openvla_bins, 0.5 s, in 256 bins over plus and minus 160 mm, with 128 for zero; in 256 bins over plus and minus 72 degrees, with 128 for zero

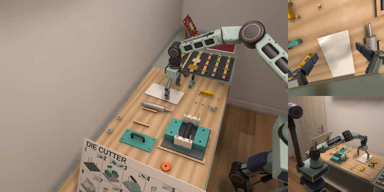R 172 -25 1219, 4 75 66, -51 58 -64, 138. Base. Camera 1657, -4 -76 -65

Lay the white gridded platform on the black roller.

129 143 141 129 128 129 254 128 128 128
